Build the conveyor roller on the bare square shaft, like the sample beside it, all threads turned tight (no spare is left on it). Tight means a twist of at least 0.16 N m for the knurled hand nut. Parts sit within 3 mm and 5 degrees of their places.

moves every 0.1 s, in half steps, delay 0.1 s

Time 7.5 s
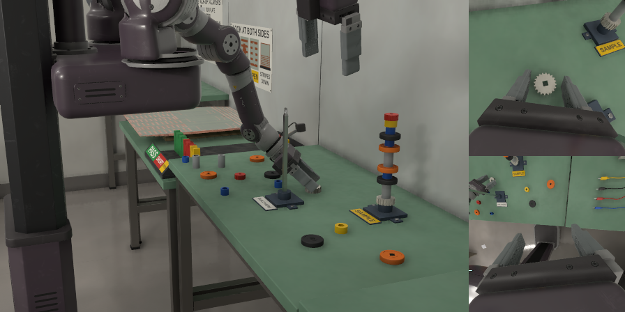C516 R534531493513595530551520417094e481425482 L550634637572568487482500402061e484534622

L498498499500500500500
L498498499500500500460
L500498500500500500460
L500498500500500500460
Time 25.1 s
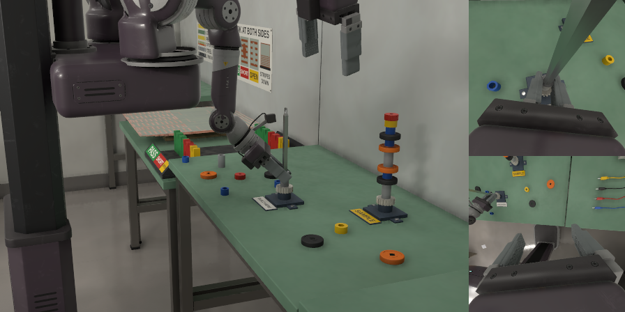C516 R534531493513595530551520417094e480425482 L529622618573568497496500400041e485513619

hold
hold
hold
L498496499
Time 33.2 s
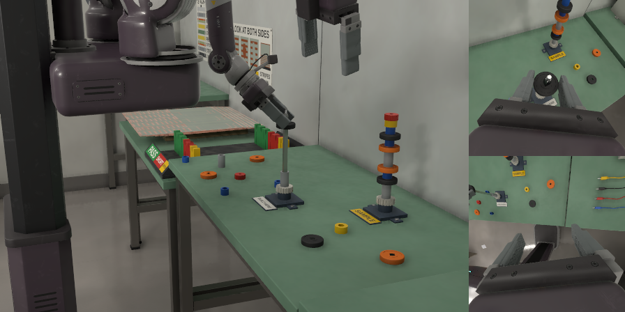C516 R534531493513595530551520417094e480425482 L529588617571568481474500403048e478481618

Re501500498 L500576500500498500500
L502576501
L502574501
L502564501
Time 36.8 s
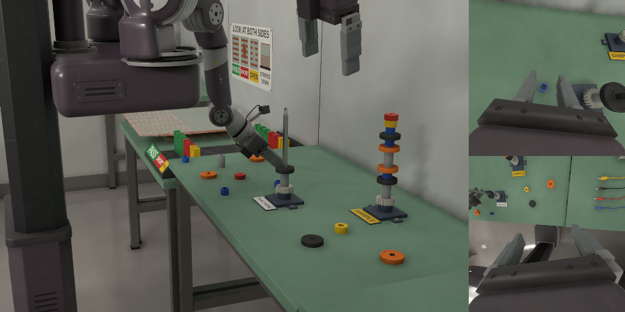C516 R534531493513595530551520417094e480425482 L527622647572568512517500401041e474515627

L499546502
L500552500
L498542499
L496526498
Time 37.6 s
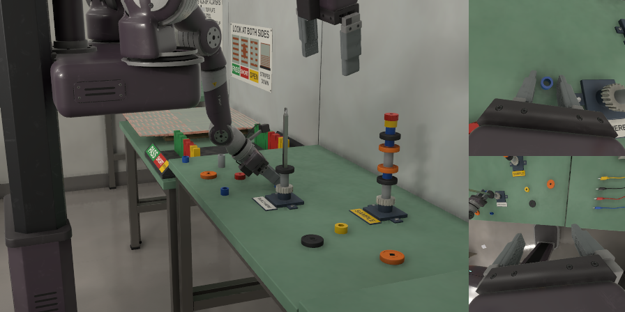C516 R534531493513595530551520417094e480425482 L527635648572568512517500401041e473529625

L500498500500500500460
L499498497500500500473
L499498497
hold
hold
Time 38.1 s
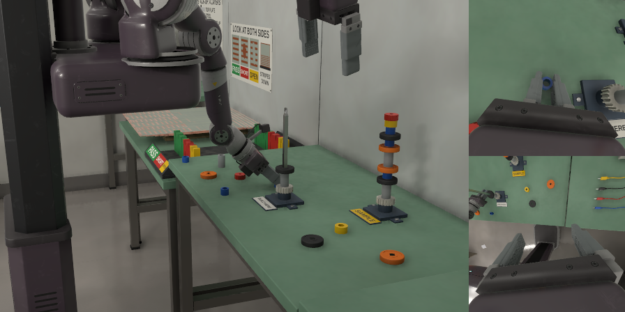C516 R534531493513595530551520417094e480425482 L527635648572568512517500401021e473529625

L498482499
L498462499
L495438496
L491420490501502498500
L486412483500506500500
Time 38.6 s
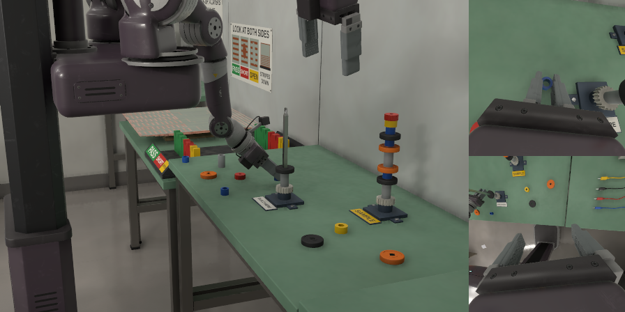C516 R534531494512595530551520416094e480425482 L526628647572568513517500401021e473521626

L479406478500508500500
L476406474498508499500
L474406474498508499500
L475406472500508500500
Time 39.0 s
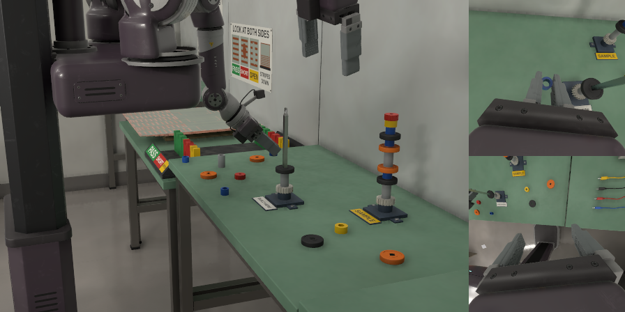C516 R534531493512595530551520417094e480425482 L522606643572568509513500401021e471495627

L475406472500508500500
L477408468498508499500
L481408463498510499500
L488412453498514499500
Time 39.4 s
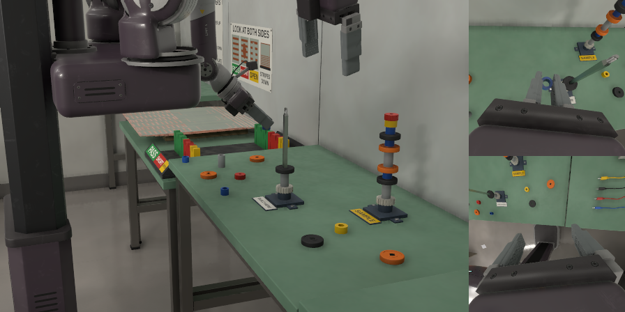C516 R534531493512595530551520417094e481425482 L517585637573568506507500400021e466475623

L496416444498516499500
L510432437500518500500
L522452433500520500500
L526474446498516499500
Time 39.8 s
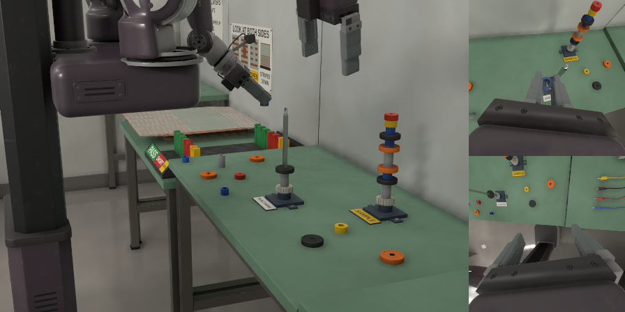C516 R534531493513595530551520416094e480425482 L517569625573569498496501400021e466461614

L520490463498512499500
L511498481
hold
hold
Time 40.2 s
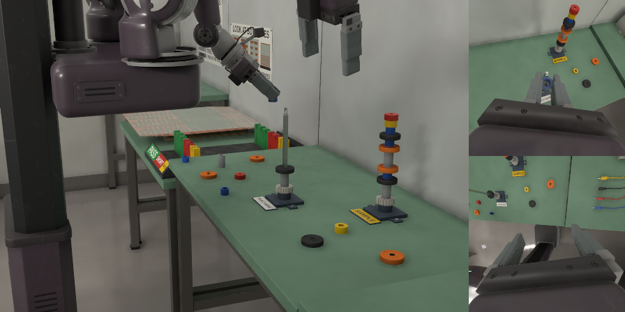C516 R534531493512595530551520417094e480425482 L521568618573568492489500401021e468460612

L498498499
L503498499
L517500496
L530502496
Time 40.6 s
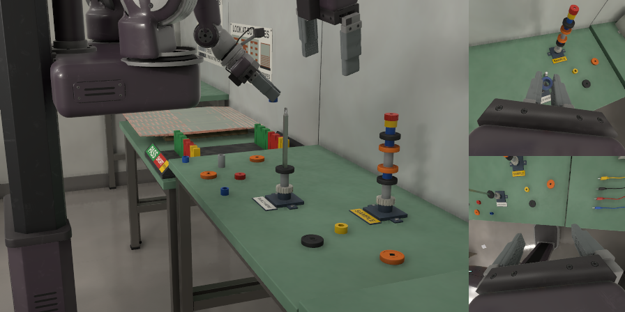C516 R534531493513595530551520417094e480425482 L522568618573568492489500401021e469461611

L535506495
L530512496
L517518496
L503524499
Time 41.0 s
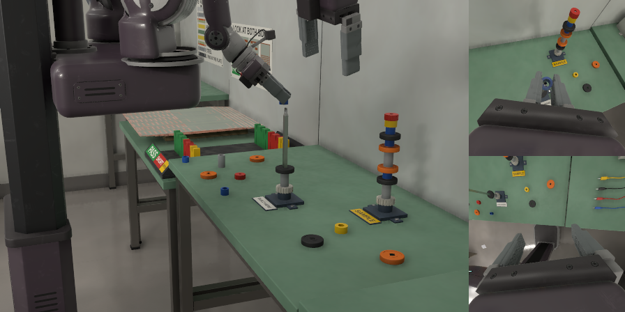C516 R534531493513595530551520417094e480425482 L529570617572568492489500401021e473464610

L497532501
L498544499
L498554499
L498560499
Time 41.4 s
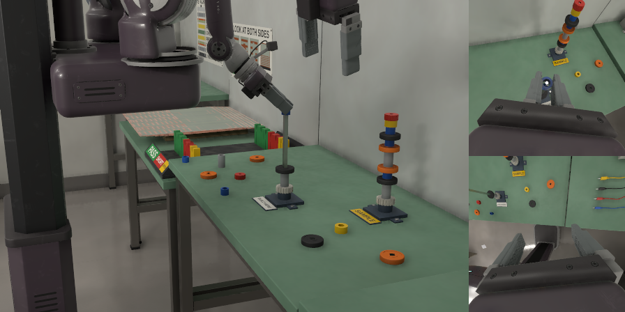C516 R534531493513595530551520417094e480425482 L529579617573568492489500401021e476473613

L498570499e520566520
L497578501
L497580501
L498576499
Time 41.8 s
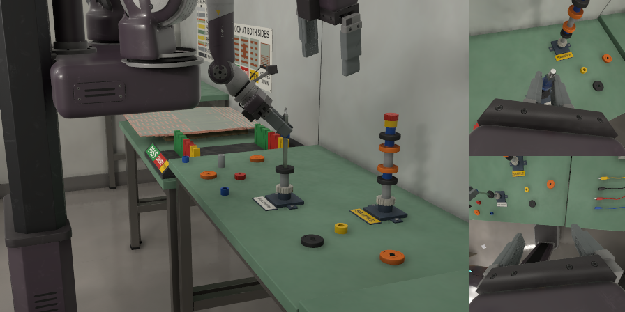C516 R534531493513595530551520417094e480425482 L529595617573568491488500401021e480489617

L498566499
L497554501
L497538501
L498520499
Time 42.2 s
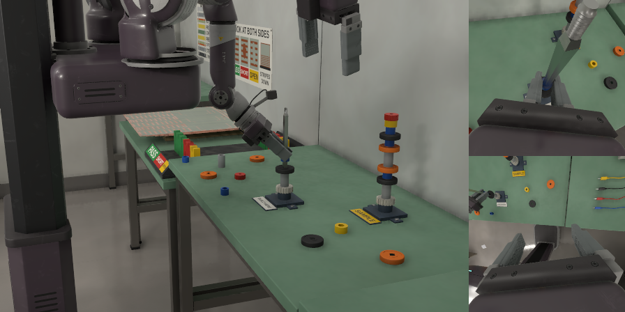C516 R534531493513595530551520417094e480425482 L529609617573568491489500401021e481501618

L500508500
L498502499500500500519
hold
L500498500
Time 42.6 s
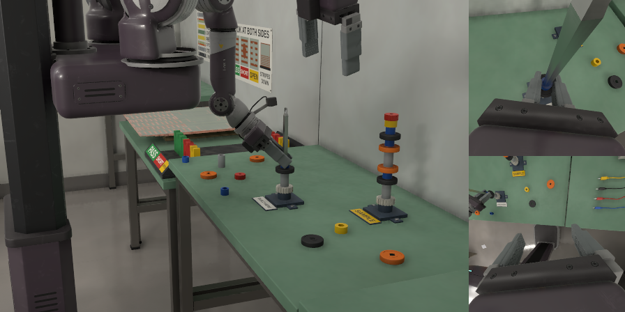C516 R534531493513595530551520417094e480425482 L529611617573568492489500401040e481503618

L500496500
hold
hold
hold
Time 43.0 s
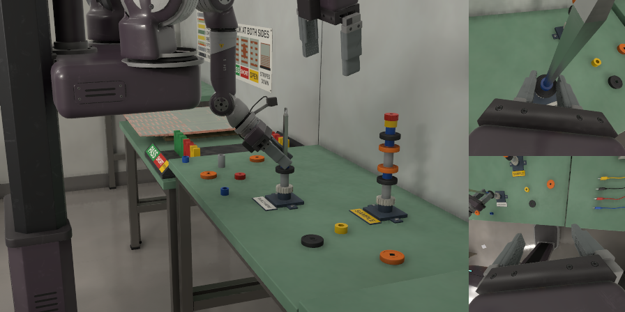C516 R534531493513595530551520417094e480425482 L529611617573568492489500401040e481502618

hold
L480492502
L457484503
L436476503
L429474493500502500504
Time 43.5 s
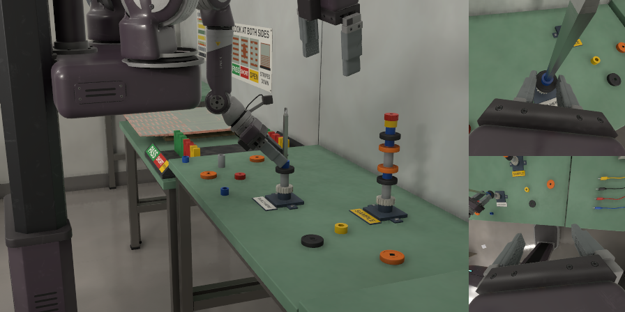C516 R535531493512595530551520417094e480425482 L525609618573568492489500401040e478501619

L470486459500506500500
L522502424500510500503
L553512407500512500500e550514426
Re503498499 L563514405500512500503e537516409
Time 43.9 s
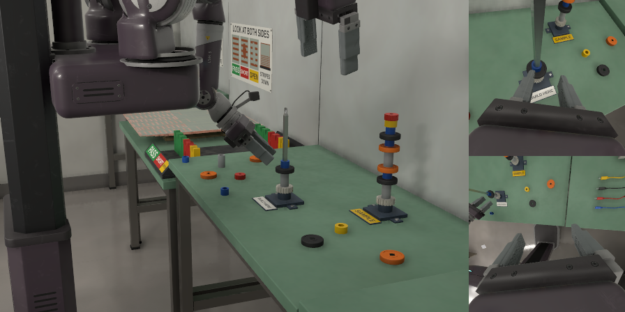C516 R534530494513595530551519416094e480426482 L520607607572568488484500401047e480499612

L564512408500512500500e529518408
Re505496498 L561512409499512497500e521520411
L561512409499512497500e526522420
Re504496500 L563510410500512500505e532518427
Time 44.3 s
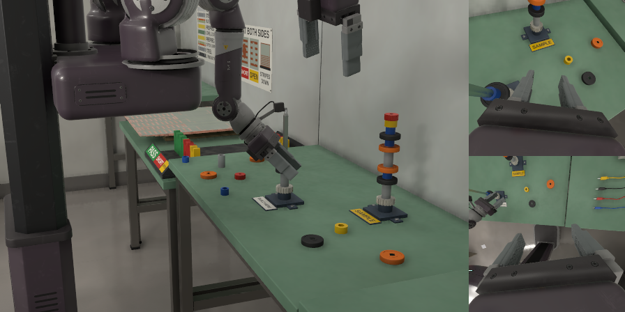C516 R534531493512595530551520417094e480425482 L533611590571568483476500403050e485502597

L564514408500512500500
L564512408500512500503
L561514409498512499500
L562512411498512499503
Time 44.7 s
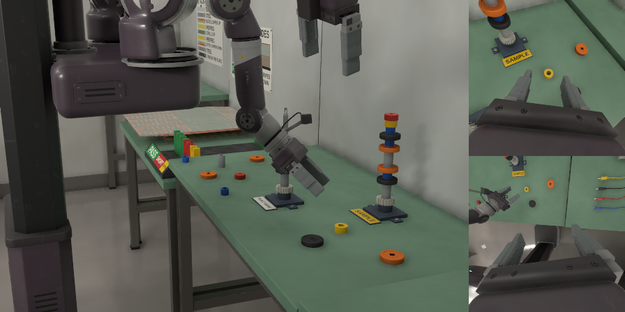C516 R534531493512595530551520416094e481425482 L547614570569568477468501405058e491506582

L562512411500512500500
L561512409500514500503
L560512411500512500500
L562512413500512500500
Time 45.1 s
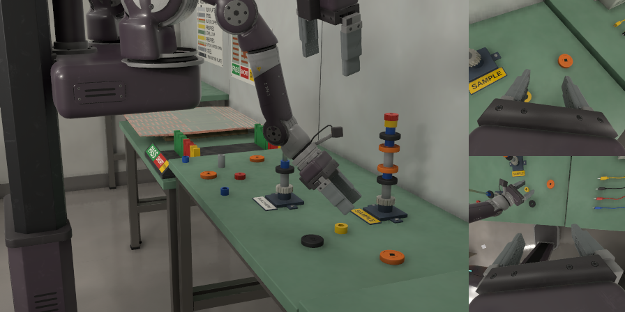C516 R534531493513595530551520416094e480425482 L562618548566568470458500409064e497515566

L558512416498512499500
L553510423498510499503
L541506441501508498500
L527502462501506498500
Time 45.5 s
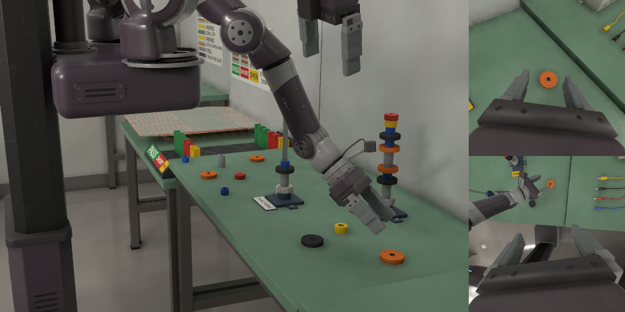C516 R535531493513595530551520417094e480425482 L575621531564568464451500413067e500524558

L512500483
L503498497
hold
hold
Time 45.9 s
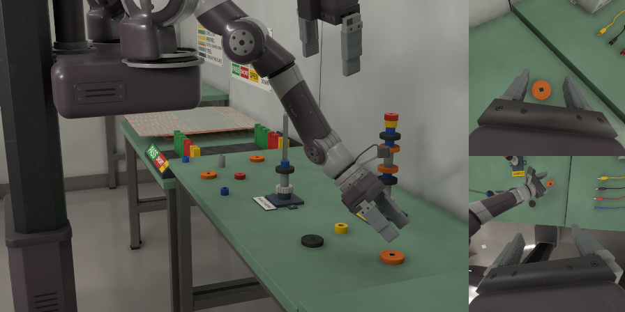C516 R534531493513595530551520417094e480425482 L578621527563568463449500414067e500526557

hold
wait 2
L497498503
hold
hold
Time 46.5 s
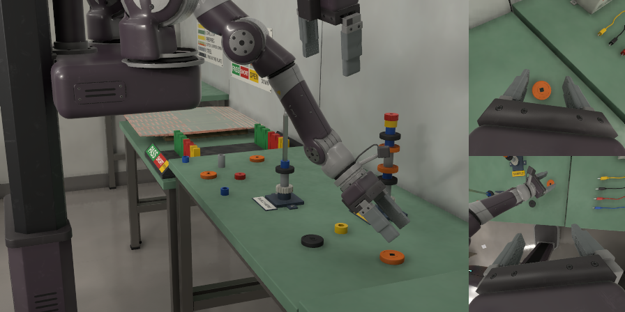C516 R534531493512595530551520417094e481425482 L578621527563568463449500414067e500526557

hold
L495512507
L493530510
L493548510
L495554507
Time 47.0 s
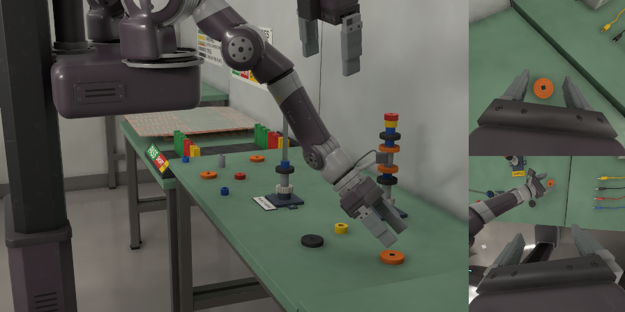C516 R534531493513595530551520417094e481425482 L577628529563568463449500414067e499533558

L497544503
L497526501
L497510501
L497502501
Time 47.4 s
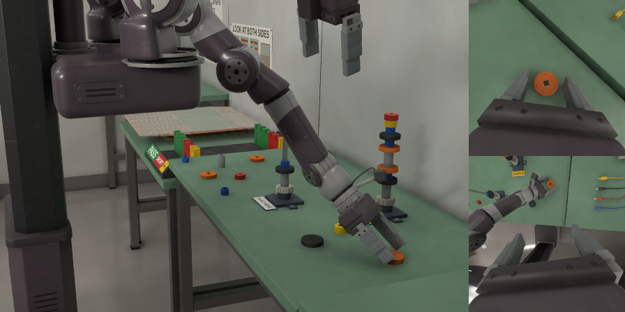C516 R534531493513595530551520417094e480425482 L577635529563568463449500414067e497541559

hold
L497498501500500500460
L497498501500500500460
L497498501500500500460
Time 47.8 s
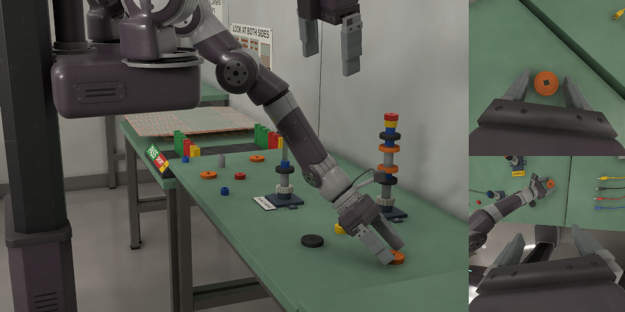C516 R534531493512595530551520417094e481425482 L577635529563568463449500414048e497542559

L497498501500500500490
L497498501500500500490
L497498501500500500490
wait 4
L497480501
L497458503
L486434512500498500500
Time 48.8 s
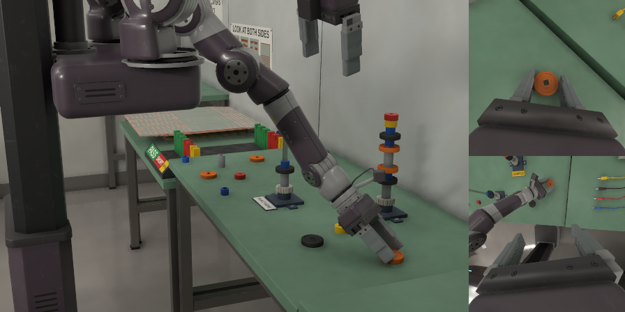C516 R535531493512595530551520417094e481425482 L577632529563568463450500414048e498536559

L472420525500496500500
L457418540500496500500
L442426553499494502500
Re500502500 L437434560499492502500e487406529
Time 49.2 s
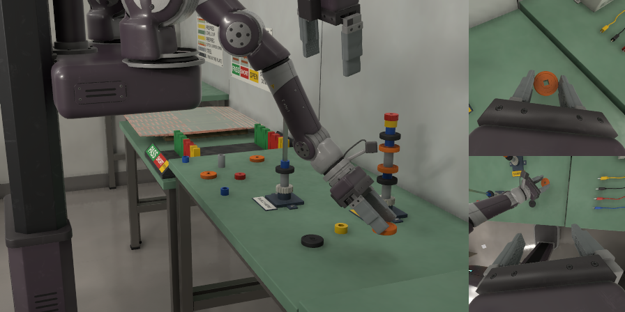C516 R535531493512595530551520417094e481425482 L570616536565568465452501412048e497514562

L437434560500492500500
L437434560500494500500
L436434562500492500500
L437436560500492500500
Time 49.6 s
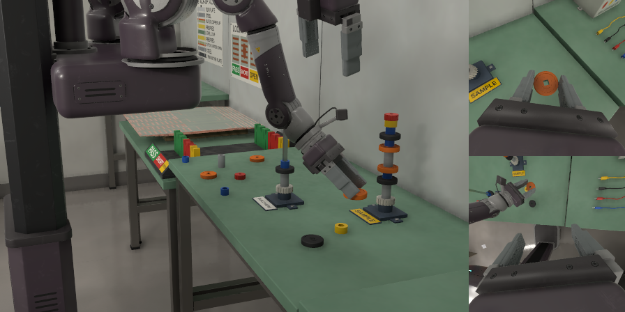C516 R534531493512595530551520417094e481425482 L556602549566568469457500410048e492495569

L437434560500492500500
L436434562500492500500
L438436563500492500500
L439436565500492500500
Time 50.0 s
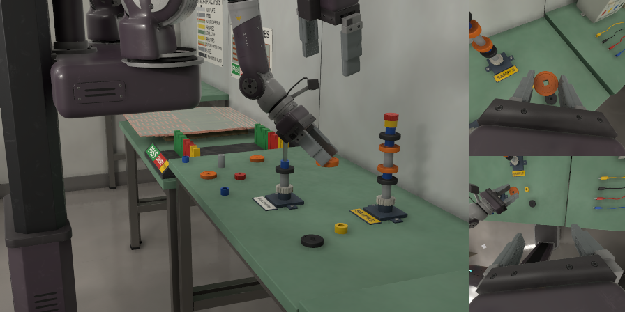C516 R534531493512595530551520417094e481425482 L543588562568568473463500407048e483480577

L440440568500492500500
L443444576500490500500
L446450584500486500500
L450458590500484500500
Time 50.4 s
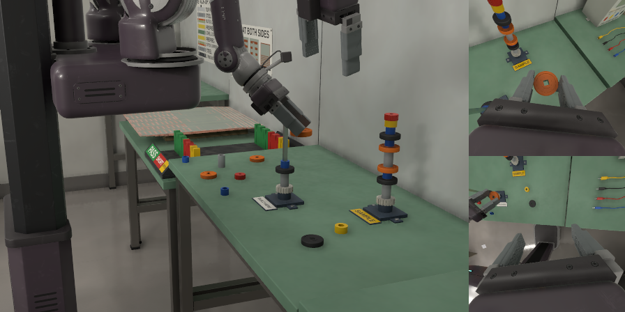C516 R534531493512595530551520417094e481425482 L530575577570568478470500405048e473467587

L457464595500484500500
L463474600500484500500
L467480606502482501500
L472488605501480503500
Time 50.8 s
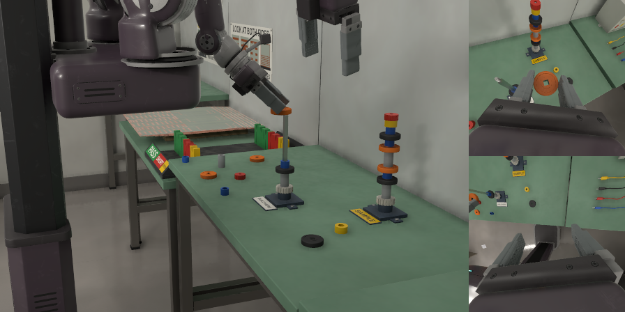C516 R534531493512595530551520417094e481425482 L522568598572568486481500402048e465462598

L478492597502482501500
L484496576502486501500
L490498552500490500500
L495498526500494500500
